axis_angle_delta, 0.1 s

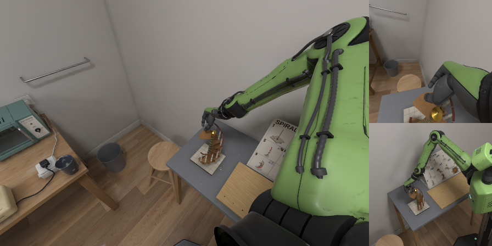R 503 -358 242, 3 30 -95, 97 -25 -5, 8, tips 15 30 124, 15 63 126, 6 44 75, -10 40 66. Base. Head -29 46. Camera 119 -37 770, 61 -33 -72, -48 -88 0

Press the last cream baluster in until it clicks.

position: -0.3 0.1 -0.3; rotation: -0.08 1.00 -0.04 0.3; gripper: 0.8; thumb: 0.0 0.1 0.0; index: 0.0 0.0 0.0; middle: 0.0 0.0 -0.1; ring: 0.0 0.0 0.3
